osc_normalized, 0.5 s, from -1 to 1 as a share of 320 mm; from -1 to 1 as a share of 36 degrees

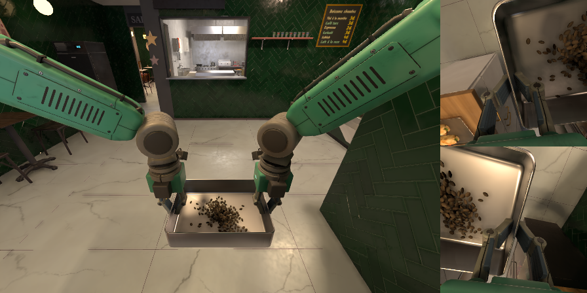R 419 -117 1082, 0 1 -100, 0 -100 -1, 4. L 418 120 1083, 1 0 -100, 0 -100 0, 4. Base. Head 0 30. Camera 135 0 1437, 86 0 -50, 0 -100 0

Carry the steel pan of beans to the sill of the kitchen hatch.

[0.000, 0.000, 0.000, 0.000, 0.000, 0.000, 1.00, 0.000, 0.000, 0.000, 0.000, 0.000, 0.000, 1.00, 0.488, 0.000, 0.002, 0.000, 0.000]
